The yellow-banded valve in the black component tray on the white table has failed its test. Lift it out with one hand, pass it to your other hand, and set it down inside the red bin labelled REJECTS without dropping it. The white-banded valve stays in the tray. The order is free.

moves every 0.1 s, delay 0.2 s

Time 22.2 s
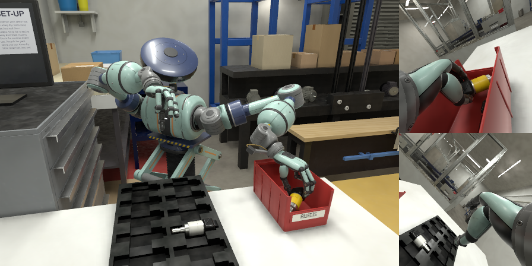C520 R477562444510579440543442431090t514501624i522605624m504606625r491532571e400546545 L578624441518594471428533561034t515478624i523429625m507429625r490458556e598567540

L501509501
L501506501
L501503501
hold
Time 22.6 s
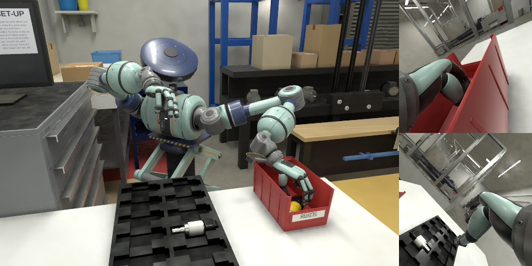C520 R477562444510579440543442431090t514501624i522605624m504606625r491532571e400546545 L578629441518594471428533561034t515478624i523430625m507430625r490457556e599568538

hold
L500500501t503470490i499514496m499517493
L500501501t501489498i500505499m500506498
L501501501t500501500i500499500m500499500
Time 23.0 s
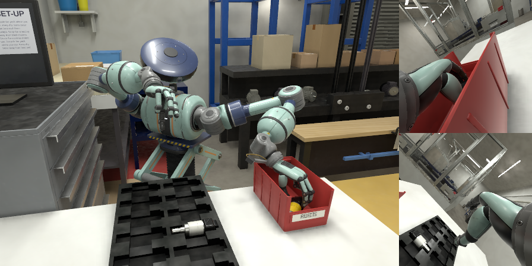C520 R477562444510579440543442431090t514501624i522605624m504606625r491532571e400546545 L578630441518594471428533561034t515478624i523429625m506429625r490457556e599568538

L501501501
Li500499500
Lt499500500m500499500
Lt500502500i500498500m500498500
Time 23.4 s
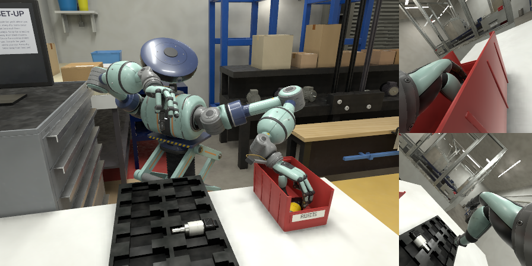C520 R477562444510579440543442431090t514501624i522605624m504606625r491532571e400546545 L578630441518594471428533561038t515481625i524427625m507427626r490457556e599568538

L501498501t500507500i500494500m500494500r500501503
L501491501t500504500i500493500r500502506
L501482501t500501500i500496500m500498500r500503507
L501468502r500501505
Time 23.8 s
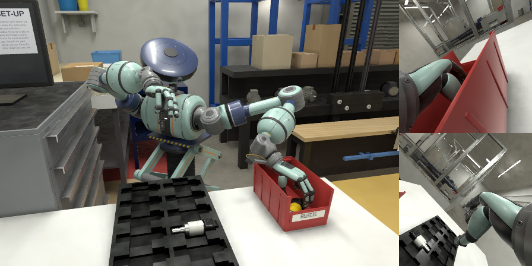C520 R477562444510579440543442431090t514501624i522605624m504606625r491532571e400546545 L578629441518594471428532561048t515485625i524421625m507422626r490458559e599568538

L501456502i500502500r500500504
L501449502t500499500i500503500
L500446504
L499447509
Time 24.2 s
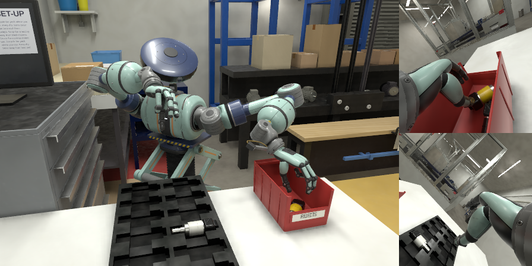C520 R477562444510579440543442431090t514501624i522605624m504606625r491532571e400546545 L578612442518594471428533561047t515484625i524422625m507423626r490459565e598565543

L498447514
L497453517
L497461518
L498472514
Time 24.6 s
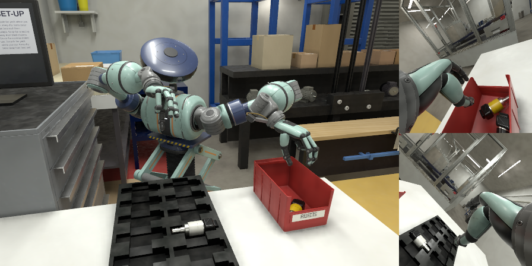C520 R477562444510579440543442431090t514501624i522605624m504606625r491532571e400546545 L576591446518594471428532561046t515484625i524423625m507423626r490459565e597562547

L499484508
L500493503
L501497502
hold
